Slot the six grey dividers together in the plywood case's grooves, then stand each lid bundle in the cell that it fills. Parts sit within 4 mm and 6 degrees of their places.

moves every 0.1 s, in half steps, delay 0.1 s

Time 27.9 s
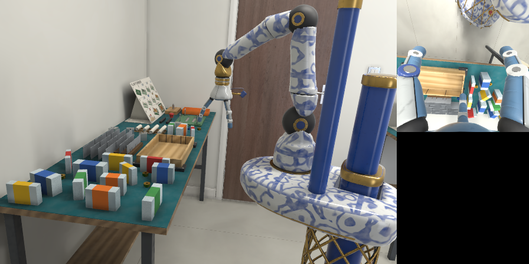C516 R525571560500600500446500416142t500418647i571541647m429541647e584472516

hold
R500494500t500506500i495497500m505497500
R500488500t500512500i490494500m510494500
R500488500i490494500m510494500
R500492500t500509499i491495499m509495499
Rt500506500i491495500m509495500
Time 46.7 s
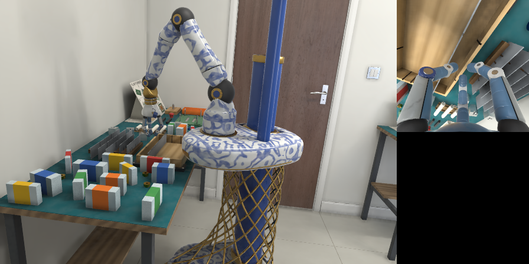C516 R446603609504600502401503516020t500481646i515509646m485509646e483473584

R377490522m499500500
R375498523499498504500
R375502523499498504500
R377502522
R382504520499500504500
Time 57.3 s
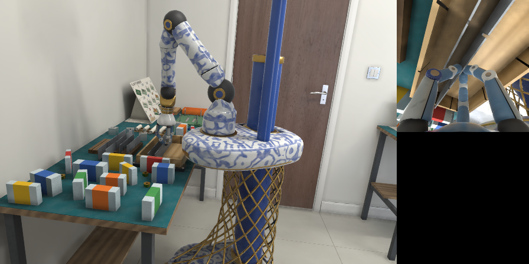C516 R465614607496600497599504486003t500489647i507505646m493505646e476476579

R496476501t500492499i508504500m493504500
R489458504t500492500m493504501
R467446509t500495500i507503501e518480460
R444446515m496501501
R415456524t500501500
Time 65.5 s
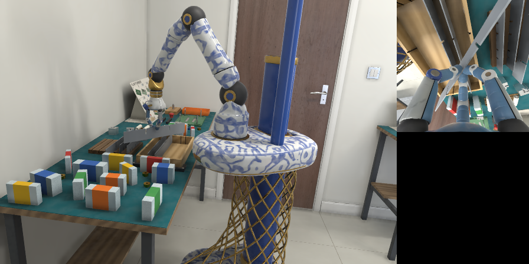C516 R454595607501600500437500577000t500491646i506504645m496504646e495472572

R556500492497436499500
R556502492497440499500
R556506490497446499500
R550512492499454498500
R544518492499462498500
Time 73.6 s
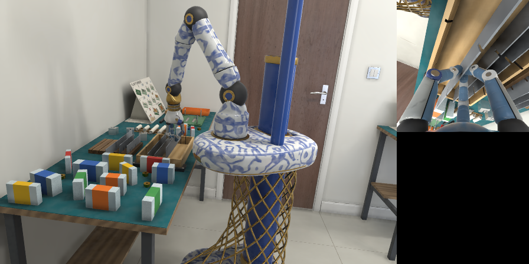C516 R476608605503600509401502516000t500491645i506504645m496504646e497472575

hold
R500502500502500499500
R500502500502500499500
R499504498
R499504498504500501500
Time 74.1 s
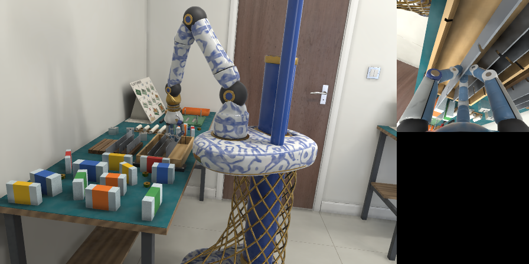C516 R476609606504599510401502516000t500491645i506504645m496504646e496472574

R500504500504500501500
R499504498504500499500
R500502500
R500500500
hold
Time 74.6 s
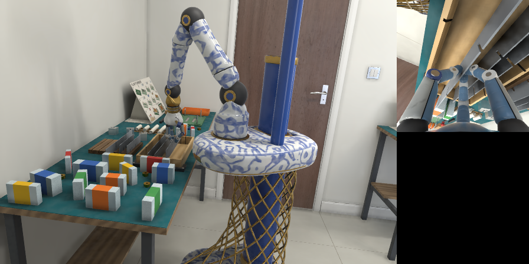C516 R476610605504599513401502516000t500491645i506504645m496504646e493473573

hold
R500502500
R500506500498500501500
R500510500
R500512500496500501500
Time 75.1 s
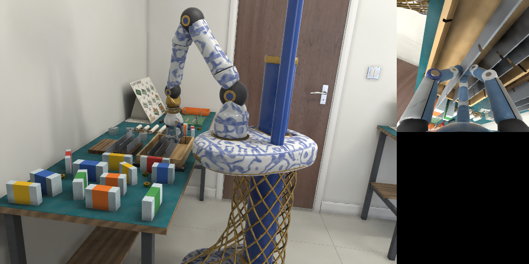C516 R476611605504599512401502516000t500491645i506504645m496504646e493474574

R500512500
R500512500
R500510500
R500510500
R502512499
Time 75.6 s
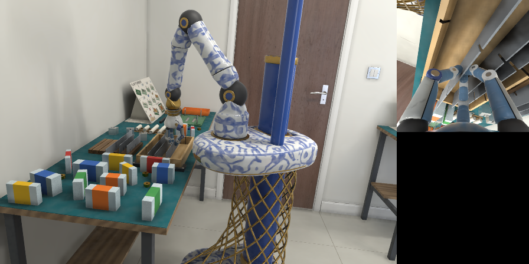C516 R476614605503599511401502516000t500491645i506504645m496504646e492475576

R500512500
R500510500
R500508500
hold
R500502500
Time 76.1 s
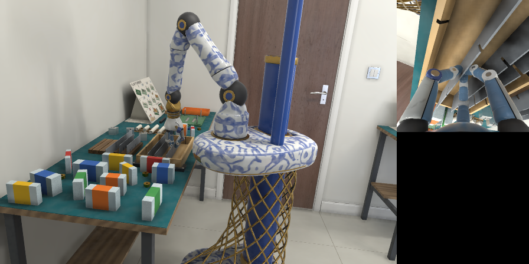C516 R476617605503599511401502516000t500491645i506504645m496504646e489478578

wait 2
Rt500518489i479487484m522486482
R498500501t500508496i490494494m510493493
Rt500499500i500500501m500500501
Rt500499500i501500500m499500500
R500500500t500499500i501501500m499501500
R500494500t500499500i501501499m499501499
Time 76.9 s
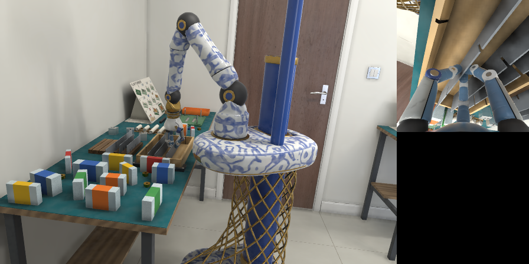C516 R476617605503599511401502516003t500489646i508506646m494506647e489478578

R500474500t500497499i503501499m497501499
R494452500t500492500i506503500m491504500
R472436505t500492500i507503500m491503500
R444434510498500501500t500495501i506503501
R410448515496500501500t500499501
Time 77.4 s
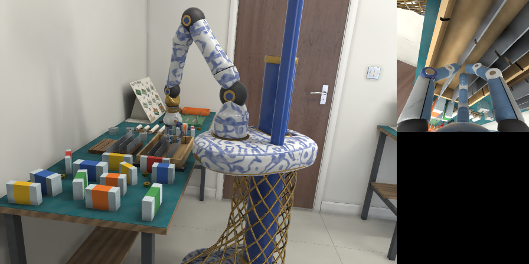C516 R472606606503599511401501516018t500481646i513508646m486509646e496471572

R385468522494500502500
R368486523494498500500t500501500
R367496523494498502500
R366500522493498504500
R368502523493500504500
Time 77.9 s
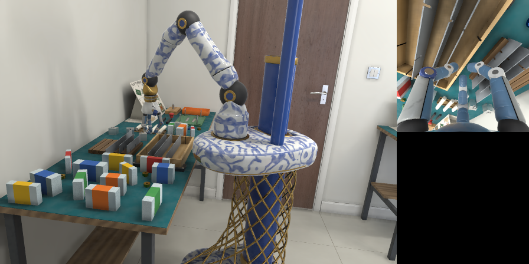C516 R441600610503600505401502515021t500481647i516510646m484509646e485481576

R373504523495500504500
R382506520495500504500
R402514516
R425524515
R452530508499498504500
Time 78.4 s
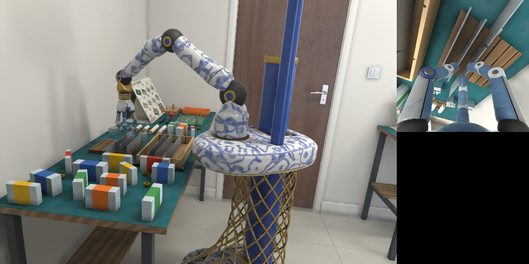C516 R413601615502600500401502515021t500482647i516510646m484509646e473496581

R476530504
R492520503
hold
R500502500
hold
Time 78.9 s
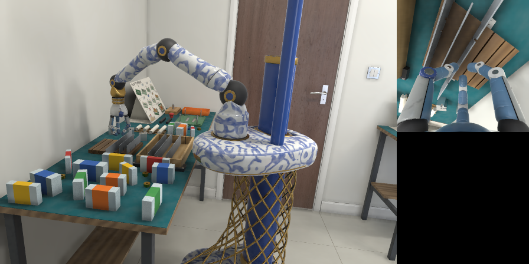C516 R406607616500600500401500514021t500482647i516510646m484509646e469503582

R500502500
R504508499
R505516496500502500500
R503526497
R502530499
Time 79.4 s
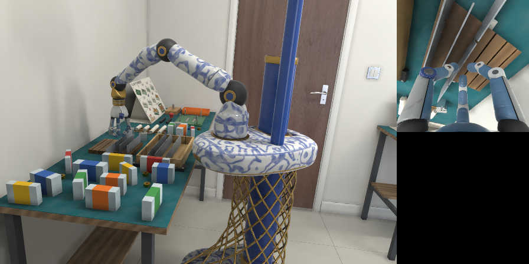C516 R407610615500600500401500515021t500482647i516510646m484509646e468505582

R500526500
R500516500
R502508499
hold
hold
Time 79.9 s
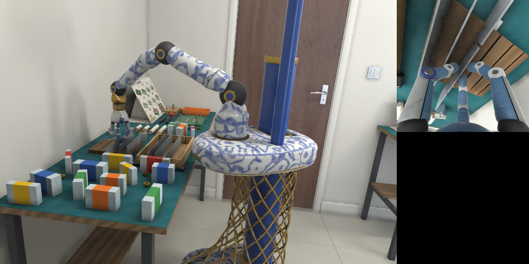C516 R407615615500600500401500515021t500482647i516510646m484509646e467507583

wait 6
Rt500505500i497497500m504497500
hold
Rt500505500i496497500
Rt500505500i496498500m504498500
Rt500505500i496498500m504498500
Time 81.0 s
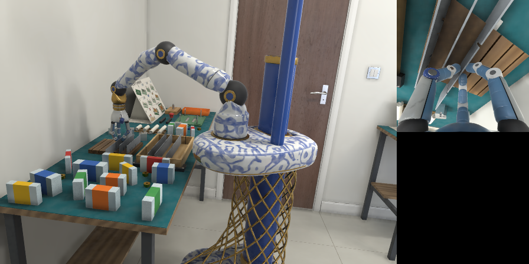C516 R407614615500600500401500515011t500487647i512507646m488507647e467507583

Rt500505500i496498500m504498500
Rt500500499i496498500m505497500
Rt500499500i500500499m505497500
Ri501500499m505496499
R500496500t500506498i494496497m505496496
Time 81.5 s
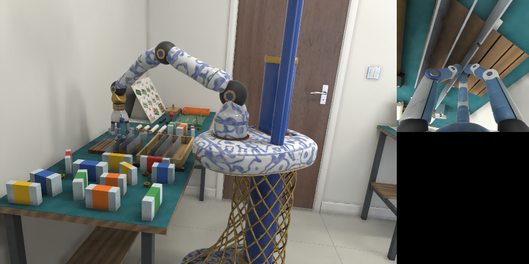C516 R407614615500600500401500515005t500488647i509506646m493505648e467507583

R500480500t500514493i484491491m514491489
R502460499t500521487i476486483m522486481
R509436497t500522487i476486481m524485480
R524422496
R558428491t500520488
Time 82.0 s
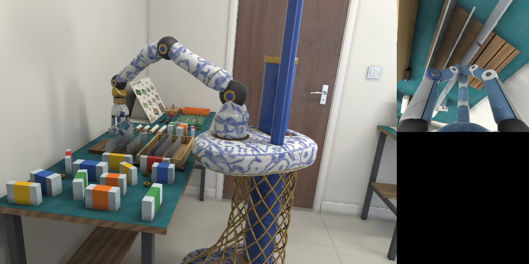C516 R409603615499600500401499515000t500491646i505504645m495504646e471498581

R594444485499500498500
R620468479
R628486478
R632496477499500496500
R632498477
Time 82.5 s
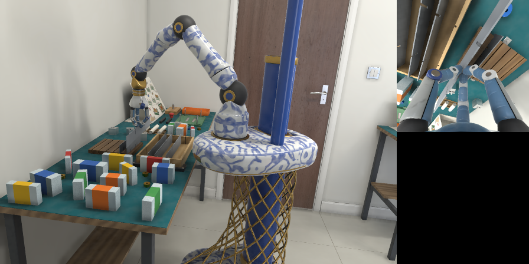C516 R439595610499600501401499515000t500491646i505504645m495504646e489477577

R632500477
R630500478499500496500
R623500478
R611502480
R594508484499500496500
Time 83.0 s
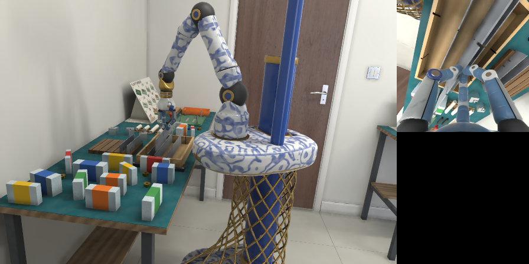C516 R468595606500600501401500515000t500491646i505504645m495504646e503468573

R574518488
R548524492
R526526496
R510518499
R502506499
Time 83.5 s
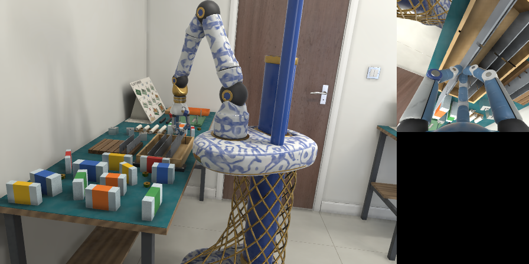C516 R482600604502600500401502515000t500491646i505504645m495504646e508466575

hold
hold
hold
R501502502496498499500
R501504504491498499500
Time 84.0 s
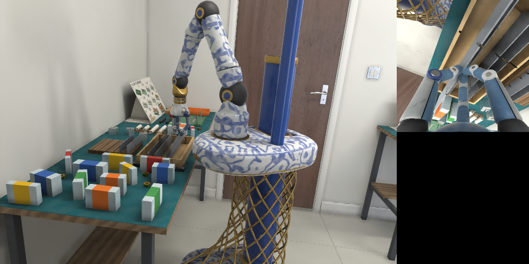C516 R482600604502600500401502515000t500491646i505504645m495504646e508466575

R500506506491498499500
R502508506494498500500
R501508502496498501500
R501508502496500501500
R501506502
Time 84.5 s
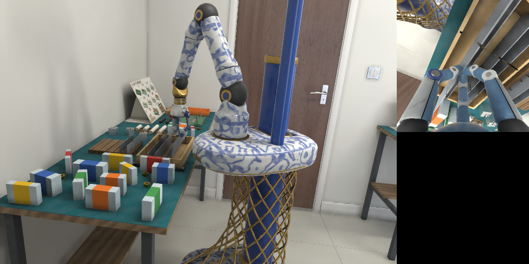C516 R482602604502600494401503513000t500491646i505504645m495504646e507468579

R499506503
R499504503
R500504500
R500504500
R499504498502500499500
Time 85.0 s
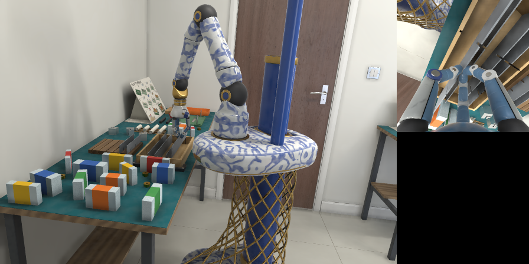C516 R482604605502600493401503513000t500491646i505504645m495504646e506469581

R500504500
R499504498502500499500
R499506498
R499508498502500499500
R501506497
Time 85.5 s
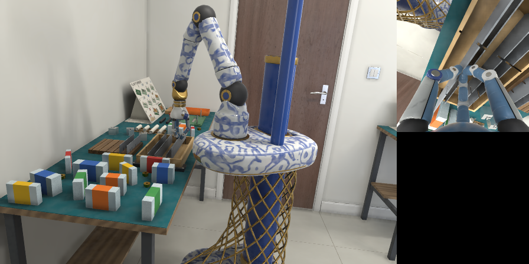C516 R482606605503600495401503513000t500491646i505504645m495504646e504470581

hold
R500500500
hold
hold
R501510502
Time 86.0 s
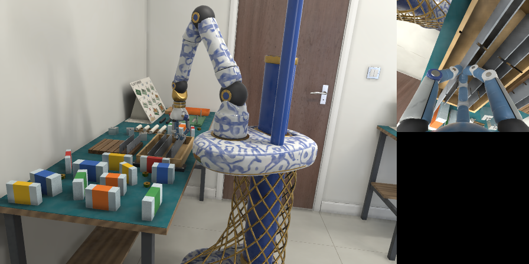C516 R482606604503600495401503513000t500491646i505504645m495504646e504470581

R499522503499500498500
R499526503
R500526500
R502522499
R500518500
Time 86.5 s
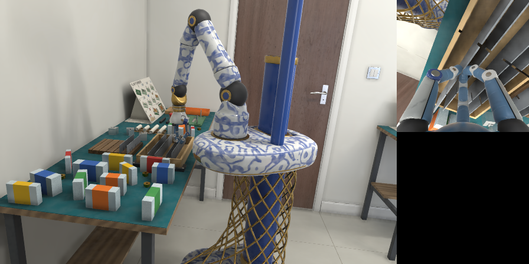C516 R482612605504600495401504513000t500491646i505504645m495504646e500474585

R500512500
R500508500
hold
hold
hold
R499500498t500512493i486491490m515491489
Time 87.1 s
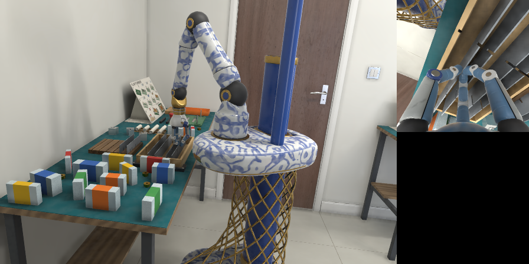C516 R482614605504600495401504513000t500491646i505504645m495504646e499475587

R497500499t500502499i497498499m503498499
R498500501t500499500i501500500m499500500
Rt500499500i501501500m499501500
R500498500t500499499i501501499m498501499
R500492500t500498499i502501499m498501499
R496474501t500493499i507503500m493504500
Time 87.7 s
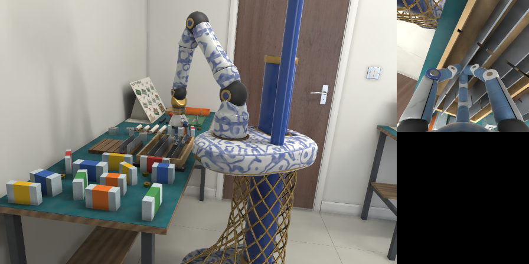C516 R482614605504600495401504513005t500488647i507506645m493506646e499475586

R486456503t500492500i507503501m492504501
R460446505t500495501i507503502m493503501
R429446509
R399462515503500501500
R379478517505500503500m499500500
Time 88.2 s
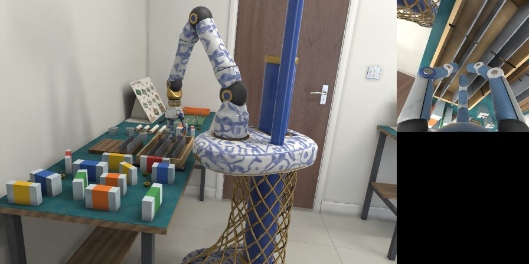C516 R474603606503600495401504513020t500481647i515509646m485509646e501471580

R368492516505500503500
R368498516506502504500
R377502516
R385504515504500505500
R403514513
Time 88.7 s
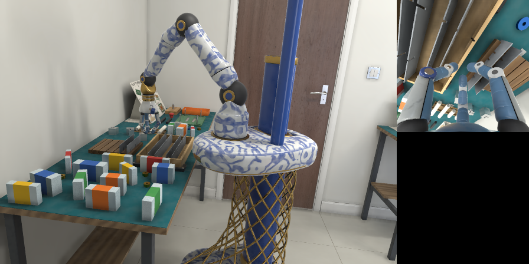C516 R438601610502600498401502514021t500481647i516509647m484509646e484482578

R425524510503500503500
R454530509
R477530506
R492518503
hold
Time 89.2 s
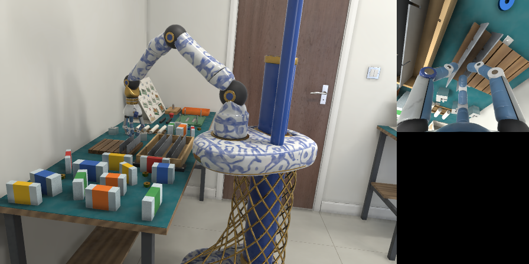C516 R424607612501600500401501514021t500481647i516509647m484509646e476491579

R500500500
hold
R500502500
R503506495
R503514491
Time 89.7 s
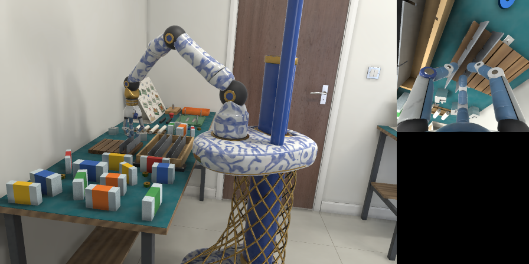C516 R424607612500600500401500514021t500481647i516509647m484509646e476491579

R504524492
R501528496
R500524500
R500518500
hold
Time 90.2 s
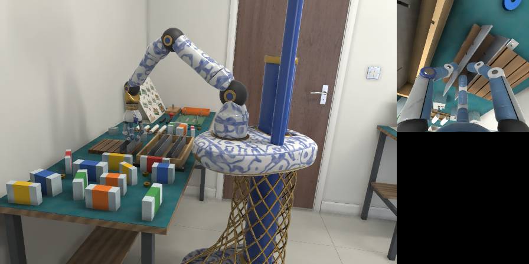C516 R424613610500600500401500514021t500481647i516509647m484509646e474494580

hold
R500500500
hold
Rt500504500i498499500m502499500
R500500500500502500500t500506500i496497500m504498500
hold
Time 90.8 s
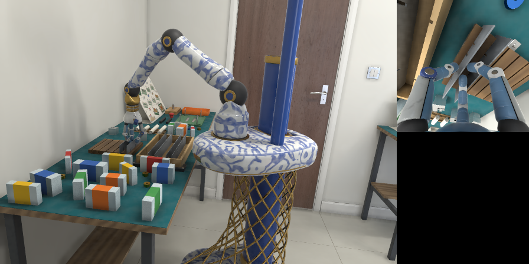C516 R425614610500600500401500515017t500484647i514508647m485509647e474494580

Rt500506500i496497500m504498500
Rt500506500i495498500m504497500
Rt500506500i495498500m504497500
Rt500501500i499500500m504497500
Rt500500499m505497499
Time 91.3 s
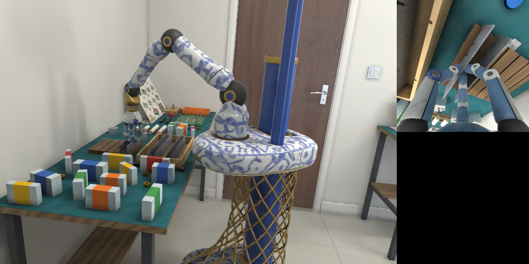C516 R425614610500600500401500515006t500490648i509506647m490506647e474494580

Rm506496499
Rm506496499
R499496498t500510496i490493495m509494494
R499480498t500518491i480488487m518489486
R502460499t500524486i474485480m524485478
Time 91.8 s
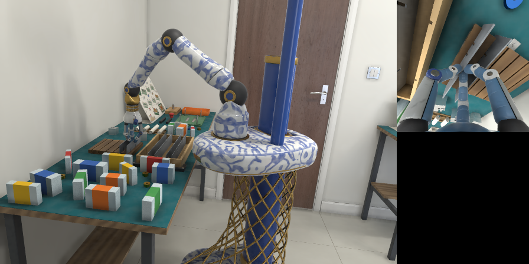C516 R424613610500600500401500515001t500491647i507505646m495505646e474493580

R509436503500496500500t500522486i477486481
R519424506500490500500i477485481m523485480
R542432511500470500500t500521487
R560450516500450500500m522485481
R567470518499438498500
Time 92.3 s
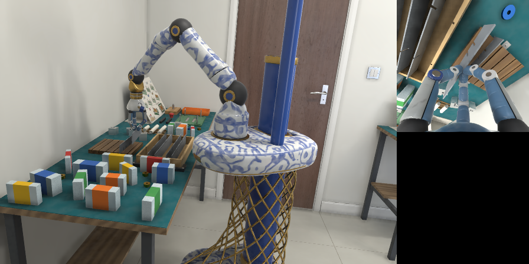C516 R430598612499600501400499500000t500492646i506505645m495505646e482484578

R565484516499436498500
R562494515499434498500
R560498516501434497500
R558498515501434497500
R557498513499434498500
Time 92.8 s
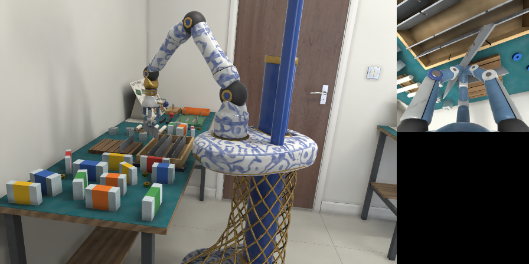C516 R448594617499600501420500440000t500492646i506505645m495505646e497475584

R558500515499436498500
R560500516499436498500
R559500514499440498500
R559500514501444497500
R556502515501452497500
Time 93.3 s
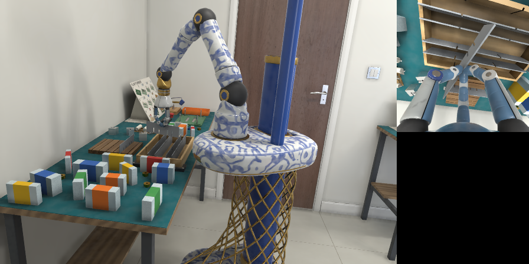C516 R464595621500600501465501407000t500492646i506505645m495505646e508471587

R549506513499462498500
R539514510499476498500
R527518506499486498500
R511512503
R504504501
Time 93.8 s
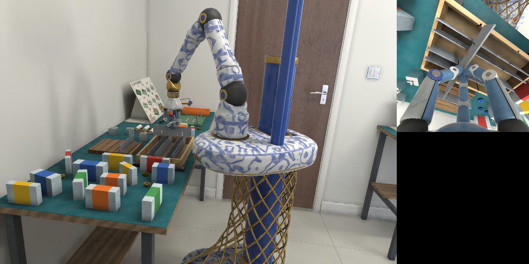C516 R473598623501600501485501401000t500492646i506505645m495505646e512471590

hold
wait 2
R501504502503500501500
R501508502
R501510502
R500508500
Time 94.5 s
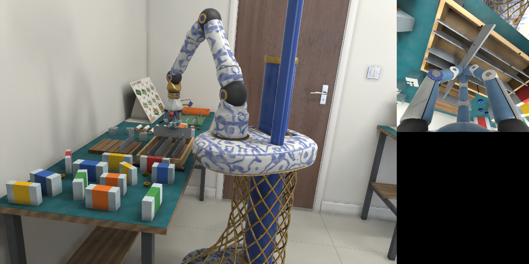C516 R473599624500600502485502401000t500492646i506505645m495505646e511471590

R500508500
R500510500
R500512500
R500510500
R499508498
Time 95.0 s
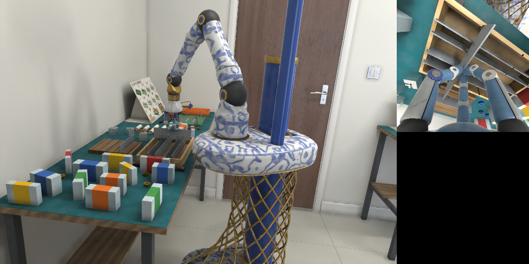C516 R473602624500600502485502401000t500492646i506505645m495505646e510473592

R499508498t500522486m522486482
R500510500
R500510500
R500506500m523485480
hold
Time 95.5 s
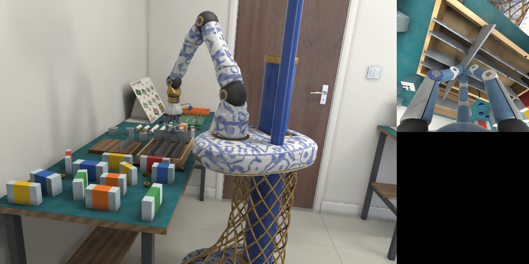C516 R473604624500600502485502401000t500492646i506505645m495505646e509474593

hold
hold
R500504500
R499508503
R499510503
R500510500
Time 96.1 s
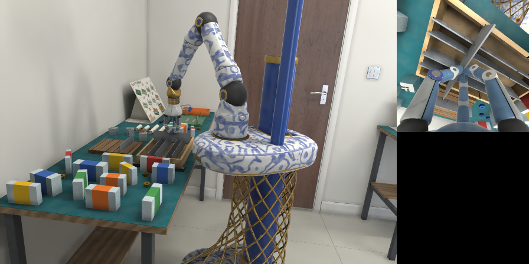C516 R473605624500600502485502401000t500492646i506505645m495505646e508475594

R500510500
R500510500
R500510500
R500510500
R500510500
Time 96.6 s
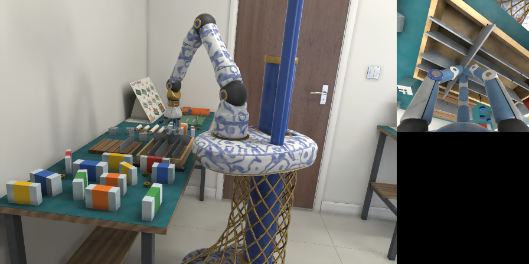C516 R473608624500600502485502401000t500492646i506505645m495505646e507476595

R500510500
R500510500
R500510500
R500508500
R500508500
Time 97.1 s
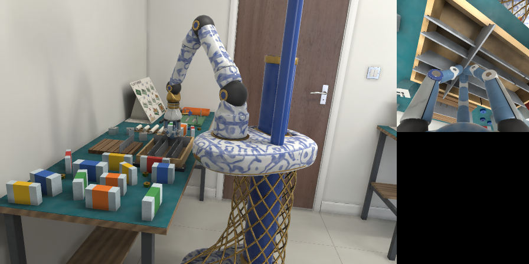C516 R473611624500600502485502401000t500492646i506505645m495505646e505478597

R500510500
R500510500
R500506500
hold
hold
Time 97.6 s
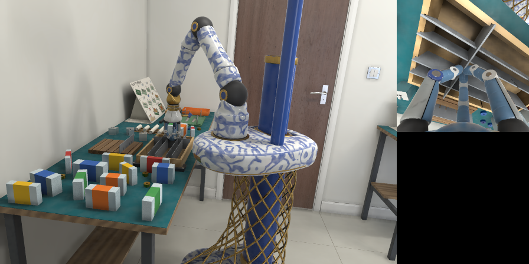C516 R473613624500600502485502401000t500492646i506505645m495505646e504479598

R499500498t500517490i482489487m518488486
Rt500506497i494496496m507496496
Rt500499500i501500500m499500500
Rt500499500i501500500m499500500
R500496500t500498500i501500500m499500500
R500492500i502501499m498501499
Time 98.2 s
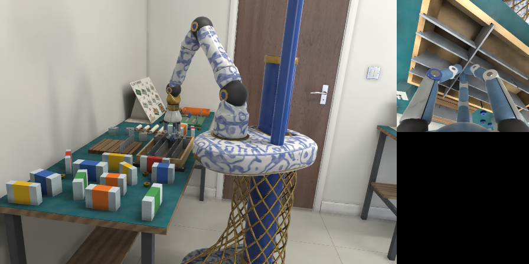C516 R473613624500600503485503401004t500489647i508506646m493506647e504479597

R496476499t500495499i505502500m495503500
R487460498499502498500t500492499i507503500m492504500
R469452496499516498500m492503500
R448456494500534500500t500496500i505502501m494501500
R432468493501550502500
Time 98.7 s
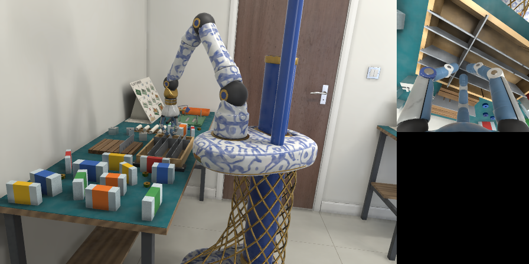C516 R468605623501600502477503403019t500481646i514509646m486509646e505476594

R428480492501556502500
R428490492500560500500
R430496492500562500500
R434498492501562502500
R437500494501560502500
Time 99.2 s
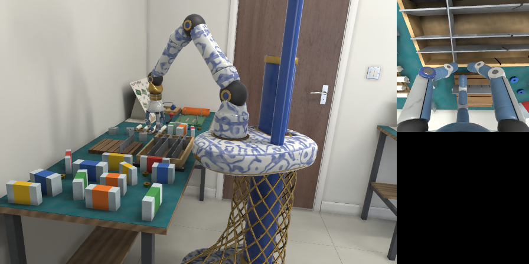C516 R450601621502600502431502428021t500481646i516509646m484509646e495478588

R437500494501560502500
R434500492501560502500
R434500492501560502500
R434500492501560502500
R432502493501556504500
